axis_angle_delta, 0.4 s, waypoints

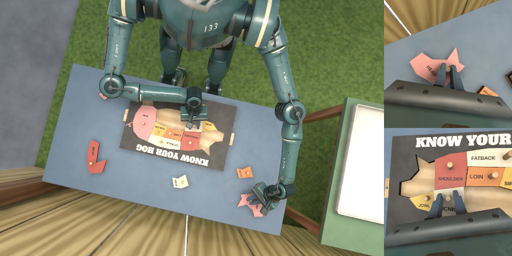R 397 77 37, 46 12 -88, 25 -97 0, 25. L 660 395 29, 43 -35 -83, -63 -78 0, 11. Base. Camera 500 84 1245, -8 -1 -100, -23 97 1

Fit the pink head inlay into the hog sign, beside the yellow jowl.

right position: -0.1 -0.4 1.9; rotation: 0.00 0.01 -1.00 1.0; gripper: 3.2
left position: -0.1 -0.2 2.0; rotation: -0.04 0.02 1.00 1.0; gripper: 0.7
base: 0.0 0.0 0.0
